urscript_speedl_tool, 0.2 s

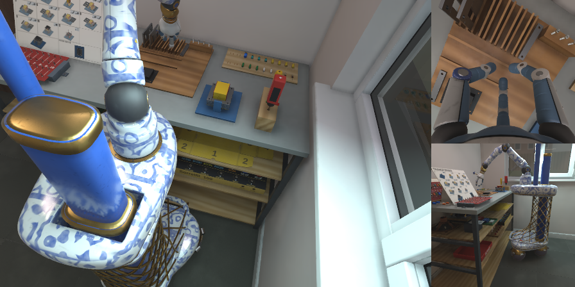R -142 656 1113, -7 91 41, 96 18 -22, 26, tips 0 -23 147, 17 10 146, -17 10 146. Base. Camera 1628, 8 78 62, 99 -10 0

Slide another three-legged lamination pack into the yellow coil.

speedl(in_tool([0.155, -0.200, 0.109, -0.12, 0.32, -0.04]), a=5)
rq_move(208)
set_thumb([0.000, 0.013, 0.008])
set_index([0.038, 0.024, 0.015])
set_middle([-0.037, 0.021, 0.015])
set_base([0.000, 0.000, 0.00])
